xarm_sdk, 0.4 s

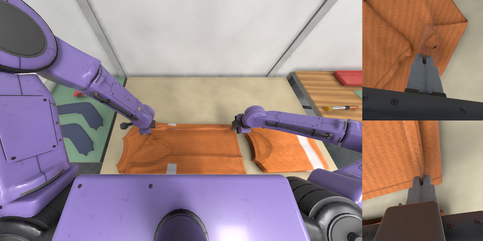R 404 -310 856, 18 0 -98, 98 0 18, 4. L 383 186 895, 18 18 -97, 98 7 19, 3. Base. Head 0 62. Camera 114 0 1500, 47 0 -88, 0 -100 0
right.set_servo_cartesian([403.8, -309.9, 856.3, 169.4, -0.2, 90.2])
right.set_gripper_position(37)
left.set_servo_cartesian([382.5, 186.3, 894.6, 168.9, -9.7, 95.9])
left.set_gripper_position(32)
base.move(0.0, 0.0, 0.0)
head.move(0.0, 62.0)

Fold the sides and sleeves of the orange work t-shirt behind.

right.set_servo_cartesian([383.9, -309.6, 850.0, 166.9, 0.0, 90.1])
right.set_gripper_position(0)
left.set_servo_cartesian([339.5, 183.0, 881.1, 170.8, -6.7, 103.1])
left.set_gripper_position(0)
